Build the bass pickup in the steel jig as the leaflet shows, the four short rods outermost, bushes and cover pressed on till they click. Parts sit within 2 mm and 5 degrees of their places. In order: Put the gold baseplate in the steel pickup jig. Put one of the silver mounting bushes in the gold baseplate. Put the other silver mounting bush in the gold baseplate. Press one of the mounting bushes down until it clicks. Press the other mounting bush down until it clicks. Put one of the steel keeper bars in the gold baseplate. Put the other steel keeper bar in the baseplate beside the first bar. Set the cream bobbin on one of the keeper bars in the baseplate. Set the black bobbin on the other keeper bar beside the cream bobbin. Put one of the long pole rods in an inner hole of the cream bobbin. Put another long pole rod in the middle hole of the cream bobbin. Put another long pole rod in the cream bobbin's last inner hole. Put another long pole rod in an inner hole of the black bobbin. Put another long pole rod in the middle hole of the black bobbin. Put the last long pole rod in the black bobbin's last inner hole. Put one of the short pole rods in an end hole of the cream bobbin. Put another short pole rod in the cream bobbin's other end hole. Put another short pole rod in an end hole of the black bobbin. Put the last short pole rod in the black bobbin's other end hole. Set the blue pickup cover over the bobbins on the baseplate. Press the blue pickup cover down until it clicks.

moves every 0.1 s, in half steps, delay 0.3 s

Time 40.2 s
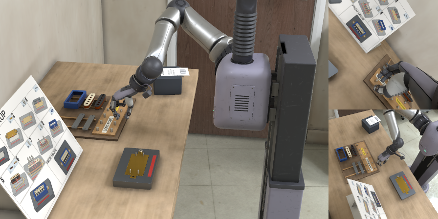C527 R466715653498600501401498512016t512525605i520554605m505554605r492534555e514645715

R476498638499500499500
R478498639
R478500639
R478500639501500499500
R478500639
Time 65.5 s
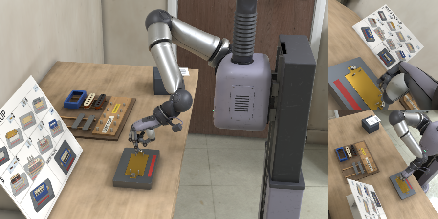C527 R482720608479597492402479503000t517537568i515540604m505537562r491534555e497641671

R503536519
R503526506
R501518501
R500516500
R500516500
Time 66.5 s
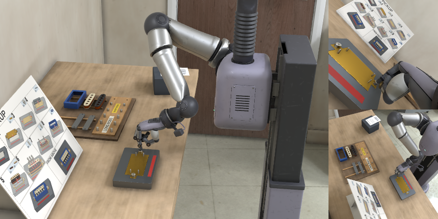C527 R484728620472596495405473513000t517537568i514541605m505537562r491534555e496645673

R501534499
R501534499
R501534499i500498500
R501534499
Ri501496499
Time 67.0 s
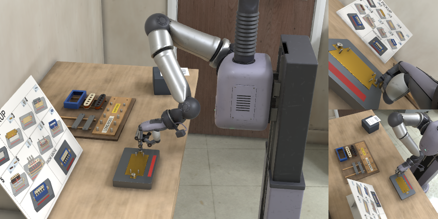C527 R485728620470595494405471514000t517537568i514544606m505537562r491534555e495645672

Ri501492497
Ri502491497
hold
Ri502489496
hold
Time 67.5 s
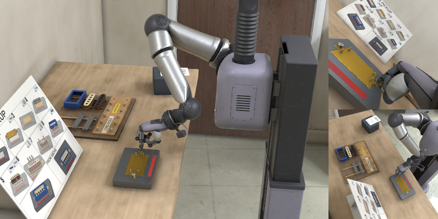C527 R485728620470595494405471514000t517537568i514545606m505537562r491534555e495646672

R499528499i501488496
R497518500
R496506501i502488495
R497494500i502489496
R499486499499500490500i502490496
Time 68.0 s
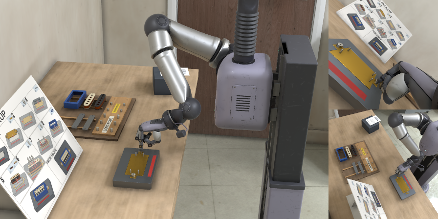C527 R485728620470595494405471514000t517537568i514544606m505537562r491534555e495645672

R499480499499500484500i502491496
R496474498498500480500i500497499
R494474500498500477500i499502501
R494478500498500480500i499505502
Ri499506502
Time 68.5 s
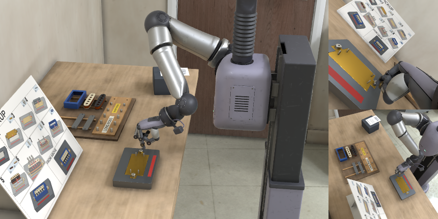C527 R484726620477597495404478514000t517537568i516532601m505537562r491534555e497643675

hold
hold
Ri499504501
hold
Ri500501501
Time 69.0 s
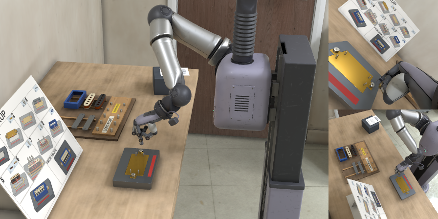C527 R484723620487599493402488514000t517536568i515538604m505537562r491534555e499641682

hold
Ri500501500
Ri500502501
hold
Ri500501500
R501506499501500510500
R504512499502500520500e489512470
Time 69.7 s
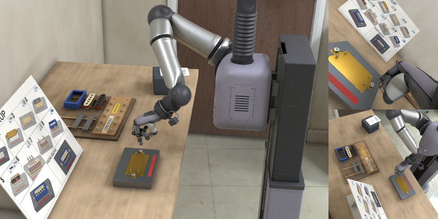C527 R484723620487599493402488514000t517537568i515541605m505537562r491534555e499641682

R504518499503500524500
R504520499503500521500
R501518499
R501518499
R501516499500500503500
R501516499
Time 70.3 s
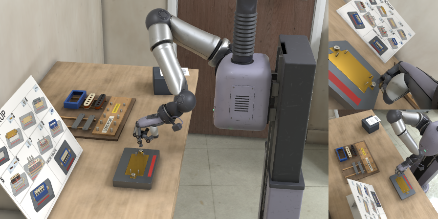C527 R484725620476597495404477514000t517537568i515540604m505537562r491534555e497643676

R500518500
R501524499i499503501
R500530500i499500500
R500536500
R497538500i500498500
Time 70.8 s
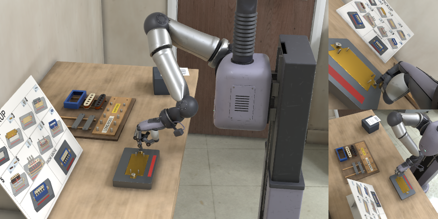C527 R484728620473596495405473514000t517537568i515540604m505537562r491534555e496645673

hold
R499538501
R503538503
R506538500
R507538499i500499500
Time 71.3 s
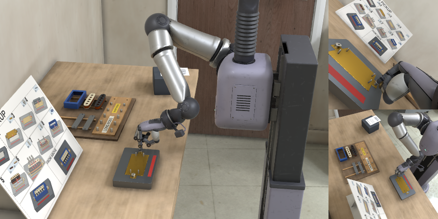C527 R484728620470595494405471514000t517537568i514541605m505537562r491534555e495645672

R504536499
R496536498
R492536500
R490536501i501494498
R494536503
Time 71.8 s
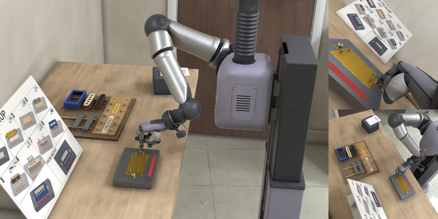C527 R485728620470595494405471514000t517537568i514544606m505537562r491534555e495646671

R500538500i501494498
R503538500i501494498
hold
Ri501492497
hold
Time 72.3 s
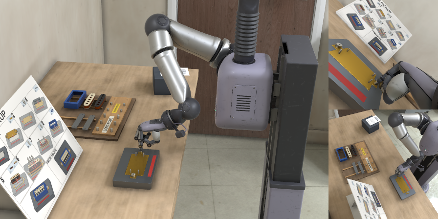C527 R484728620470595494405471514000t517537568i514542605m505537562r491534555e495645672

Ri501491497
Ri502490497
R499532501i502489496
R499520501i502491497
R497508500i501491497
